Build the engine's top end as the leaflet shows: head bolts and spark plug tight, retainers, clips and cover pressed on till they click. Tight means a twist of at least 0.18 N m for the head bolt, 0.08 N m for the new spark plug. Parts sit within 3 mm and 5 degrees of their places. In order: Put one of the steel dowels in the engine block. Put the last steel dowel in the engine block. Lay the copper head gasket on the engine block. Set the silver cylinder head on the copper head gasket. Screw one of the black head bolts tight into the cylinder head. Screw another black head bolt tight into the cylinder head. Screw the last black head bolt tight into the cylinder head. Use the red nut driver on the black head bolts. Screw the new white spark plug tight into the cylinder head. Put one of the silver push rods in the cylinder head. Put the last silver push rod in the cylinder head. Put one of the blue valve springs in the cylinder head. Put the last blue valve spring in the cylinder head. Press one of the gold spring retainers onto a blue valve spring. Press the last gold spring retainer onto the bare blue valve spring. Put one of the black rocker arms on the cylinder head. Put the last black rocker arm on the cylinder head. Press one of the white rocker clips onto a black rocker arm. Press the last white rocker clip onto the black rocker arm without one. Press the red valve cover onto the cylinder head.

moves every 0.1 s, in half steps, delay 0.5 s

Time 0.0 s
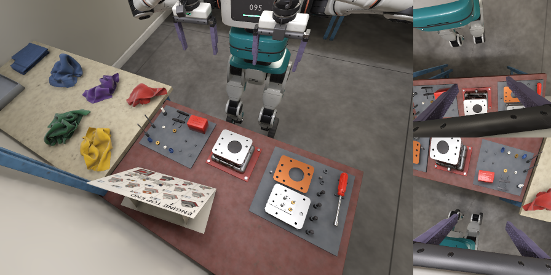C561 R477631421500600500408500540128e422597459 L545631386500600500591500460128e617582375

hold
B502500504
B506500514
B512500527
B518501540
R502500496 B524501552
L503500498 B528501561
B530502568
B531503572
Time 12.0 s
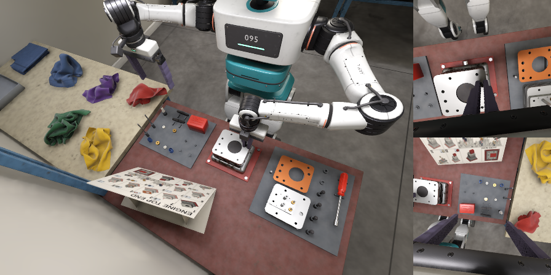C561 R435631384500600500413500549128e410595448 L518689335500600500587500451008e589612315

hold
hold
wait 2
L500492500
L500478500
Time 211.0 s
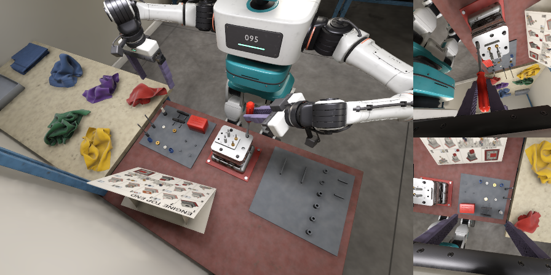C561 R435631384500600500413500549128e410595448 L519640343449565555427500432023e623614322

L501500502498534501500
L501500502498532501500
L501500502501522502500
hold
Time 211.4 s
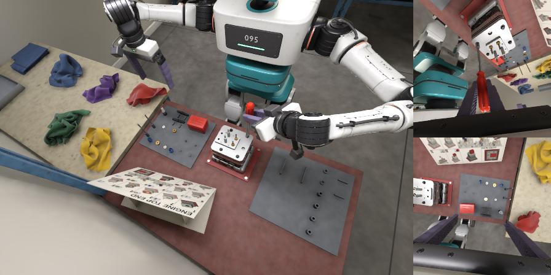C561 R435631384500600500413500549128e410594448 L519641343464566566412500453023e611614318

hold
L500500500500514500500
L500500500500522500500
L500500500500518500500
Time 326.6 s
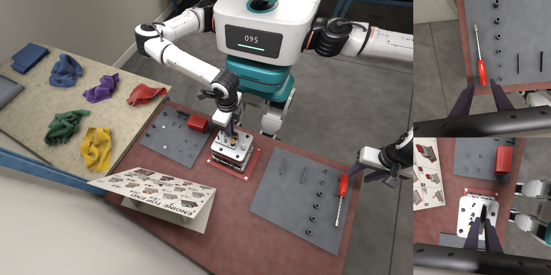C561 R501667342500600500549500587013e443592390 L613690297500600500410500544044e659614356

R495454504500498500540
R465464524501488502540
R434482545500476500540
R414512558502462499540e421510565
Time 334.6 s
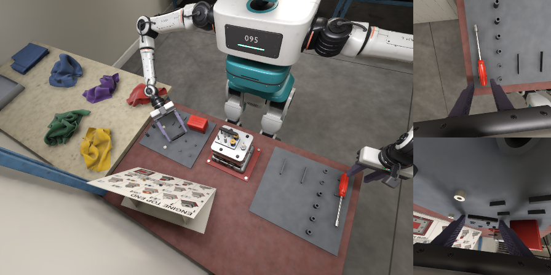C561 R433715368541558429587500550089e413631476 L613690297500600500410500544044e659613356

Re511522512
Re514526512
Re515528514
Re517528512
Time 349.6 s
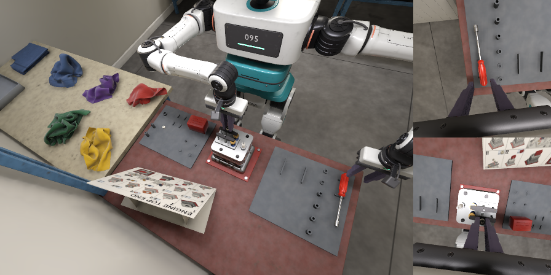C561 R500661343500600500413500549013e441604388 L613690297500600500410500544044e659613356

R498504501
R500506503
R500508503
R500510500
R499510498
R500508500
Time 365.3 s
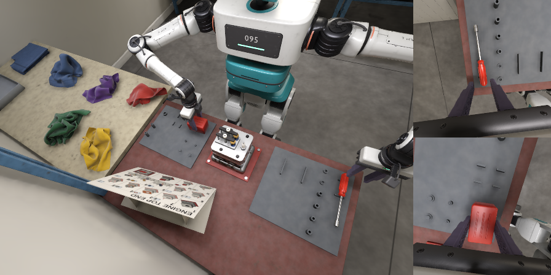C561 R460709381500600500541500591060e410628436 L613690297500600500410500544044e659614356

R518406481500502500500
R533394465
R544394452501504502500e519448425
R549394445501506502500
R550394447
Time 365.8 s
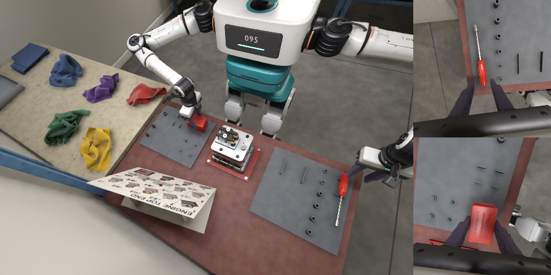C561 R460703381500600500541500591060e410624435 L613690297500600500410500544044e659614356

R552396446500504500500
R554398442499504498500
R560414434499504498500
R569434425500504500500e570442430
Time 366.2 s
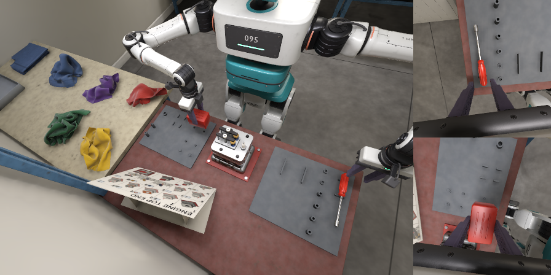C561 R467683374500600500542500591060e412617425 L613690297500600500410500544044e659614356

R572458423500504500500e577438436
R567476426497504500500
R552500443
R534518462
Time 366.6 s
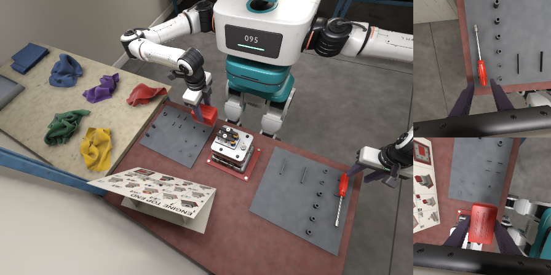C561 R480657360500600500546500589060e425602404 L613690297500600500410500544044e659614356

R516522478
R504516492
hold
hold
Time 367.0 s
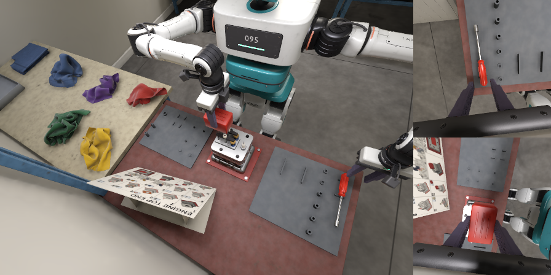C561 R495649344500600501549499587060e441594391 L613690297500600500410500544044e659614356

hold
R500512500
R500524500
R499530498500502500500
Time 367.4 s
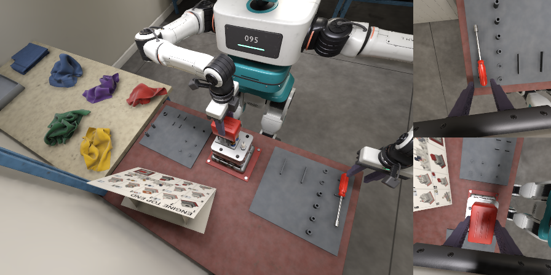C561 R498653340500600500548500587060e443596389 L613690297500600500410500544044e659614356

R500532500
R500532500
R500530500
R500526500
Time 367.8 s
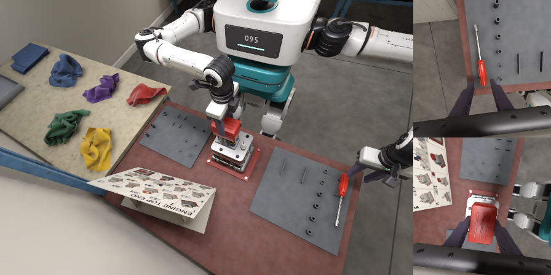C561 R498654340500600500548500587060e442597389 L613690297500600500410500544044e659614356

R500522500
R500512500
hold
hold
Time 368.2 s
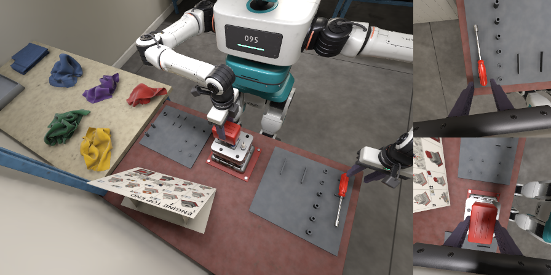C561 R498662340500600500549500587060e441601389 L613690297500600500410500544044e659614356

R500500500
R500504500
R500508500
R500510500
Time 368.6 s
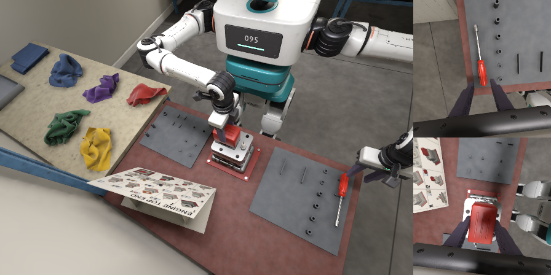C561 R498665340500600500549500587060e441602389 L613690297500600500410500544044e659614356

R500508500
R500508500
R500508500
R500510500
R500512500
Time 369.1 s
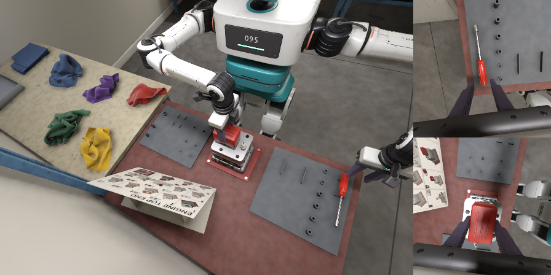C561 R498667340500600500549500587060e441603389 L613690297500600500410500544044e659614356

R500512500
R500510500
R500506500
R500502500
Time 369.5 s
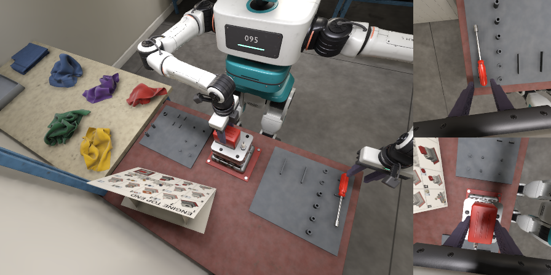C561 R498668340500600500549500587060e441604389 L613690297500600500410500544044e659614356

R500498500
R500496500
hold
hold
R500498500500500500516
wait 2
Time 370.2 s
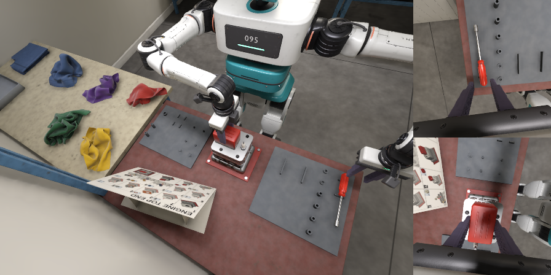C561 R498668340500600500549500587060e441604389 L613690297500600500410500544044e659614356

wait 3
R500494500
R500484500
R500470500
R500456500
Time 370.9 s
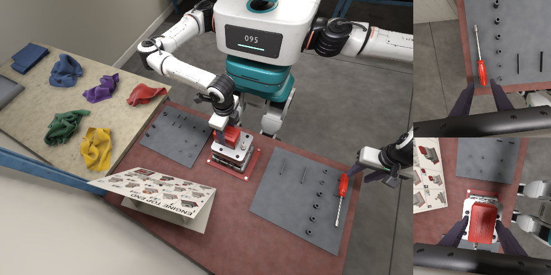C561 R498668340500600500549500587076e441603389 L613690297500600500410500544044e659614356

R485444514
R461432537
R435434560
R418448574
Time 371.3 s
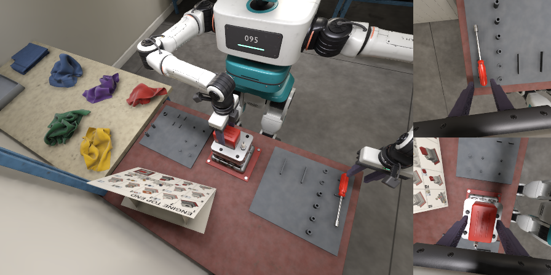C561 R498666340500600500549500587076e441602389 L613690297500600500410500544044e659614356

R412460579
R414464578e438480590
R423470571e451472590
R436478561e462486576
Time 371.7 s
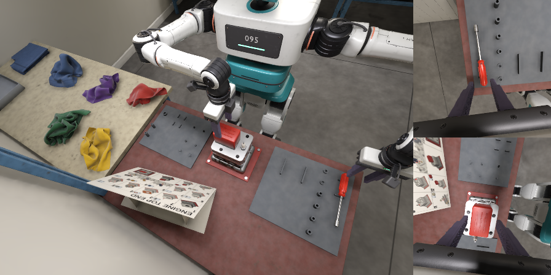C561 R492652345500600499549500587076e434596396 L613690297500600500410500544044e659614356

R454492545e476498554
R472510526e485510529
R487514512e493510510 L500500500
R495508504
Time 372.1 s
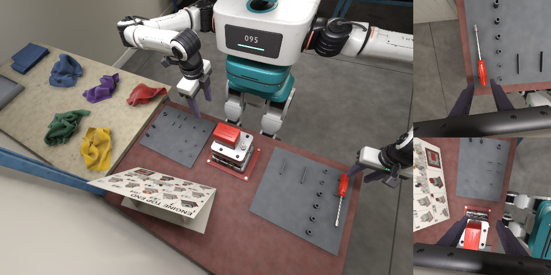C561 R474643362500600499549501587076e420592416 L613690297500600500410500544044e659614356

hold
hold
hold
hold
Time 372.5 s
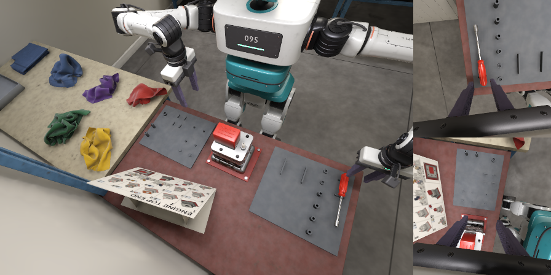C561 R465643370500600499549500587076e416593425 L613690297500600500410500544044e659614356

hold
hold
hold
hold
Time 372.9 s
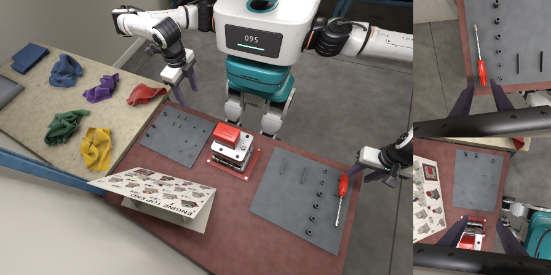C561 R465643370500600500549500587076e415593425 L613690297500600500410500544044e659614356

hold
hold
hold
hold
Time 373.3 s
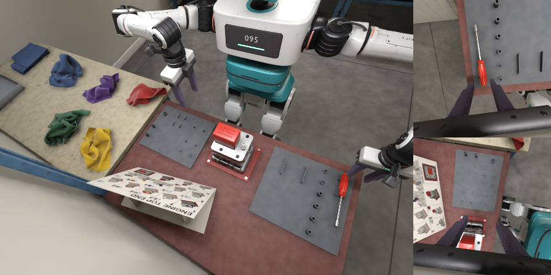C561 R465643370500600500549500587076e416593425 L613690297500600500410500544044e659614356

hold
hold
hold
hold
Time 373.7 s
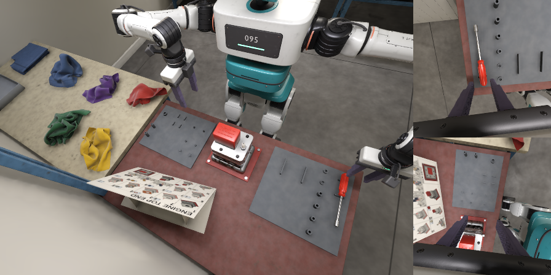C561 R465643370500600500549500587076e416593425 L613690297500600500410500544044e659614356

done
